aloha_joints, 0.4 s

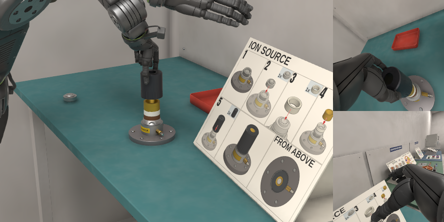R joints -6 131 31 127 62 -71 148, 514 -286 387, 80 17 -58, 36 -90 24, 81, tips 13 -10 103, 18 89 104, 3 90 105, -11 90 102, -24 88 86. L joints 137 8 -131 105 101 -75 131, 500 66 166, 3 -4 -100, -64 -77 1, 33, tips 13 -8 105, 12 -70 105, 5 -37 53, -8 -34 48, -18 -34 43. Torso joints 663. Base. Camera 47 -1139 575, 35 86 -37, 92 -38 0
[2.394, 0.135, -2.285, 1.833, 1.766, -1.308, 2.285, 0.41, 0.013, -0.008, 0.105, 0.012, -0.070, 0.105, 0.005, -0.037, 0.053, -0.008, -0.034, 0.048, -0.018, -0.034, 0.043, -0.104, 2.293, 0.546, 2.211, 1.090, -1.239, 2.588, 1.00, 0.013, -0.010, 0.103, 0.018, 0.089, 0.104, 0.003, 0.090, 0.105, -0.011, 0.090, 0.102, -0.024, 0.088, 0.086, 0.663, 0.000, 0.000, 0.000]

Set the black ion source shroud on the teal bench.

[2.421, 0.148, -2.264, 1.820, 1.792, -1.337, 2.247, 0.22, 0.014, -0.028, 0.102, 0.014, -0.047, 0.101, 0.005, -0.037, 0.053, -0.008, -0.034, 0.048, -0.018, -0.034, 0.043, -0.102, 2.292, 0.546, 2.213, 1.090, -1.240, 2.589, 1.00, 0.013, -0.010, 0.103, 0.018, 0.089, 0.104, 0.003, 0.090, 0.105, -0.011, 0.090, 0.102, -0.024, 0.088, 0.086, 0.663, 0.000, 0.000, 0.000]
